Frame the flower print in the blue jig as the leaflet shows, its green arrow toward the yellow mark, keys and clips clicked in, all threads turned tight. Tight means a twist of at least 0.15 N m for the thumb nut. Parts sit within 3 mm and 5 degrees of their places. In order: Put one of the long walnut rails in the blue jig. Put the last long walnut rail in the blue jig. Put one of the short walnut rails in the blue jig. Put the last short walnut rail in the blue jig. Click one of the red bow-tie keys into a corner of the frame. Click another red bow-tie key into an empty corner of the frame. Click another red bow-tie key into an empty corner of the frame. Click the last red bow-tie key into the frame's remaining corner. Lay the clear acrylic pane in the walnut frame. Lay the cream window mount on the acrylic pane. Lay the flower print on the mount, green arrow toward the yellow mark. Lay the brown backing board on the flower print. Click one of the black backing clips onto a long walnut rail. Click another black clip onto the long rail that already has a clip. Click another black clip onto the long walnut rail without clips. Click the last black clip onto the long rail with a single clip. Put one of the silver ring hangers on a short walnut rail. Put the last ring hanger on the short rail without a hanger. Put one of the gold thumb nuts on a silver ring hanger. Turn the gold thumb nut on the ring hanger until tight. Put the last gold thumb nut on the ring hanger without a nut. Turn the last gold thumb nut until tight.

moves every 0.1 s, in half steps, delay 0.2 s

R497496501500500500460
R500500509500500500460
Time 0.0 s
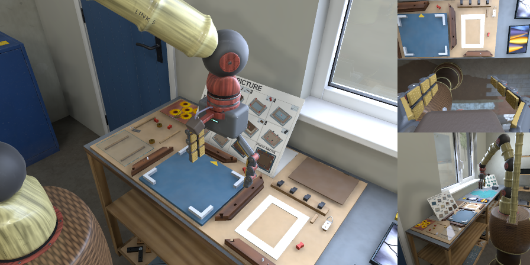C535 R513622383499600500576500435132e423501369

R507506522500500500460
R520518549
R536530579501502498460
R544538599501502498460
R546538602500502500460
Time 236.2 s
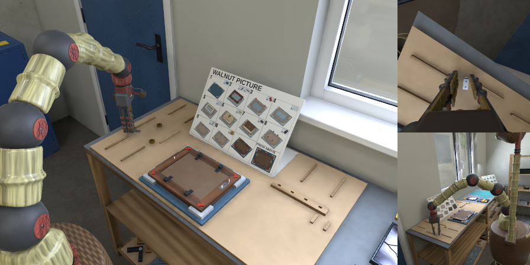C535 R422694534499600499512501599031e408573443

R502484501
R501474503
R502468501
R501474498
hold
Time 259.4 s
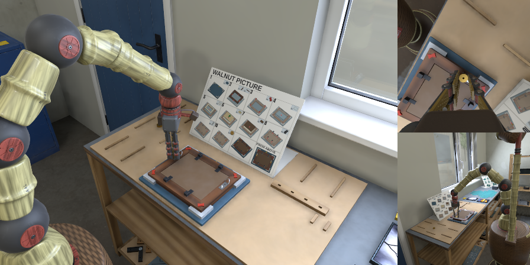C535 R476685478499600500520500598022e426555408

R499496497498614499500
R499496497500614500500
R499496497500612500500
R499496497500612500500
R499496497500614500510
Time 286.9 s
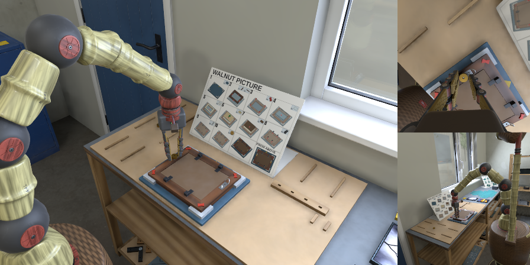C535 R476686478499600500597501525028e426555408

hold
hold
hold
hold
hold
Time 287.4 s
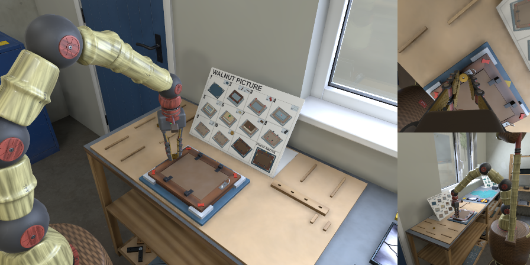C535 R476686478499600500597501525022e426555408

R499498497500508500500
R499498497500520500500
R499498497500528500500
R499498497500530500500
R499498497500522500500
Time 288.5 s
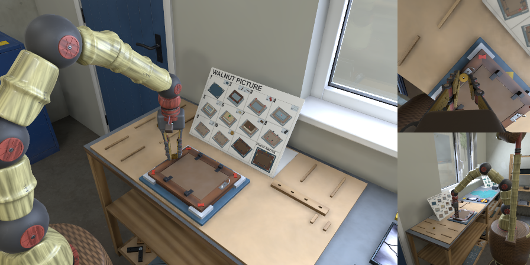C535 R475686477500600500600500504022e426555408

R499496497500500500508
R494482512
R487460534
R477460567
R467480595
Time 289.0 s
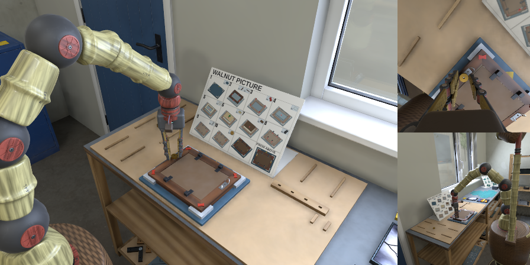C535 R475685478500600500600500504029e426555408

R462498613
R460500617
R459498616
R459496614
R459496614
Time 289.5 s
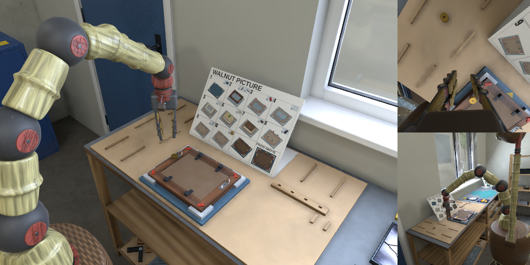C535 R467680504500600499600500504036e424560422

R461496615
R465500603
R470504586
R481512555
R491524527504500500500
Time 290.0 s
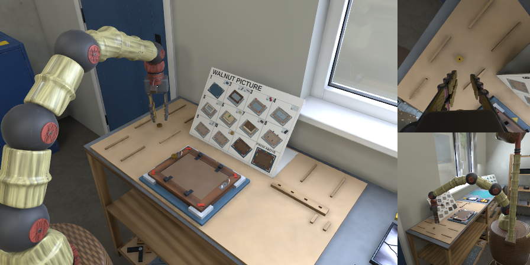C535 R456680535500600498600500504036e423574442

R499526506
R499518497
R500510496
R500508496
hold
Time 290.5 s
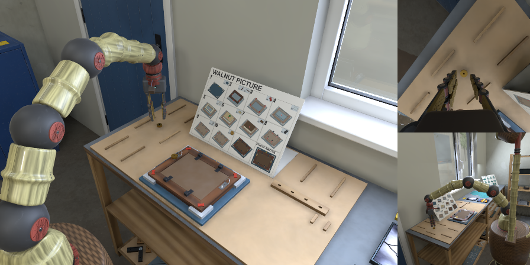C535 R453686543500600500600500504036e422580448

hold
R501496498
hold
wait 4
R499510497
R501524498
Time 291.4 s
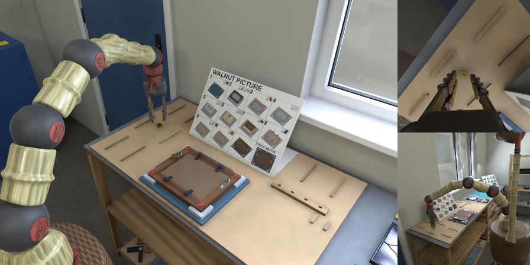C535 R453688543500600500600500504036e423581449

R502528496
R502518496
R500508496500500500500
R499504497500500500482
R501502498
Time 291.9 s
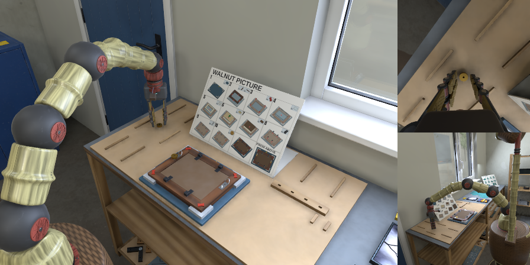C535 R453694543500600500600500504036e423583450

R501500498
hold
R499496497
hold
hold
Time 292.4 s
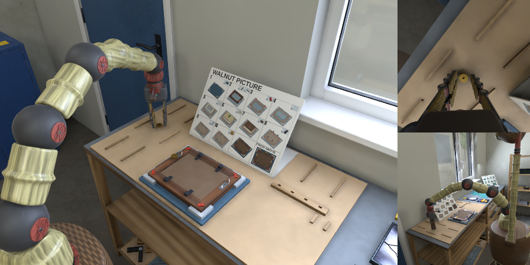C535 R453695543500600500600500504032e423584450

hold
hold
R499480497500500500493
R500458496
R506428488500496500500
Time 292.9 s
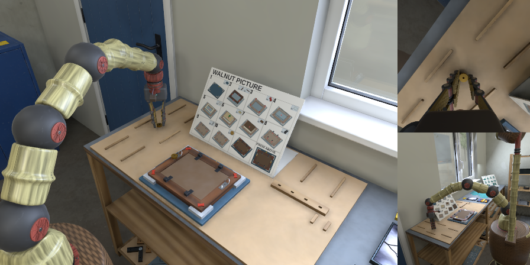C535 R453695543500600500600500504022e423584450

R515414472500488500500
R534434443500474500500
R551468414499460502500
R562492397497452501500
R566496394498450499500
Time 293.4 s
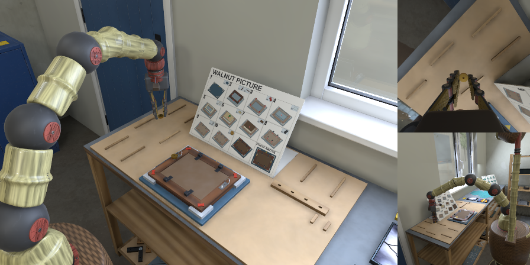C535 R458679535500600500598500518022e423575443

R565498392498448499500
R565496392498448499500
R566496392498448499500
R566496392498448499500
R565496392498448499500
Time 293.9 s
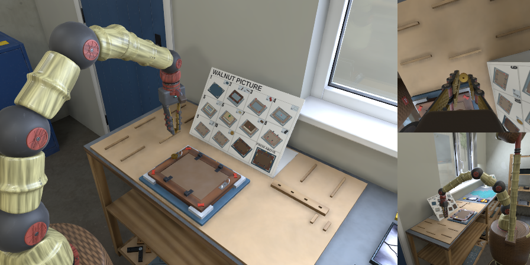C535 R476679507500600500579500561022e429563426

R564496393498448499500
R564496393498448499500
R566496392498448499500
R566496392499448497500
R566498392499448497500
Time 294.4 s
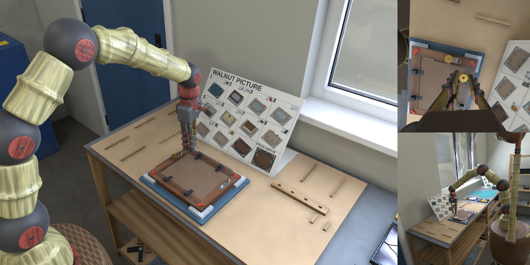C535 R493678478500600500542500591022e433557411

R566498392496448498500
R566498394496450498500
R560496405498454499500
R549496417498460499500
R536498440498470499500
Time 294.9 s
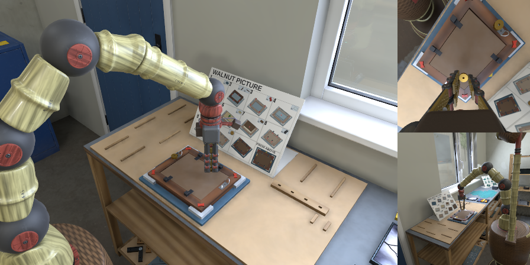C535 R511679450500600500496500600022e438554398

R523502460498480499500
R512508481
R503512495
R498510499
R498504499
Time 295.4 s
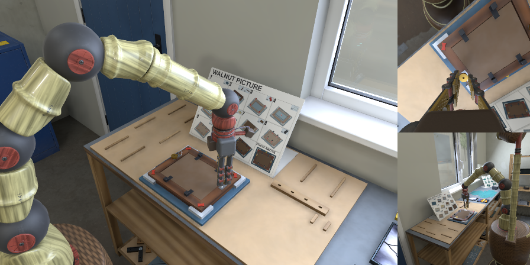C535 R518680439500600499476501597022e441555393

hold
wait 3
R497498501
R495498502
hold
hold
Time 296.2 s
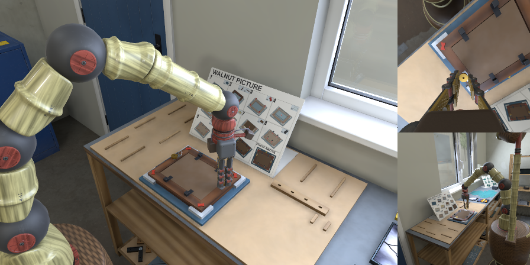C535 R518682439501600499476501597022e442555393

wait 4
R499500502
R501504503
R499506502
R498504499
R498500499501498498500
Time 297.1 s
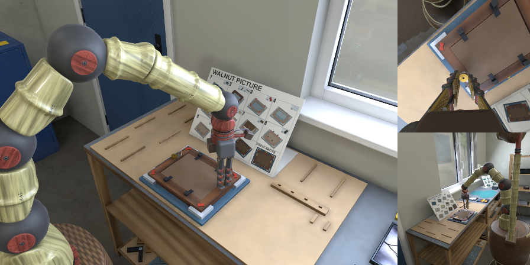C535 R518683439501600499476501597022e442556394

R498498499
R497498501500500500500
R496500498
hold
R499500497
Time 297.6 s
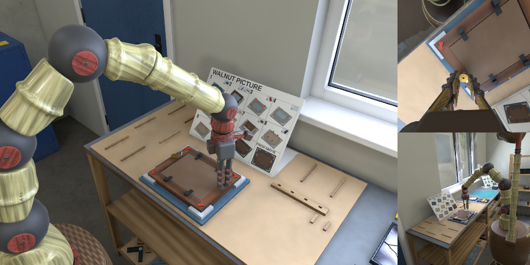C535 R518684439501600500476501597022e443556394

R499500497
R498504499
hold
hold
hold
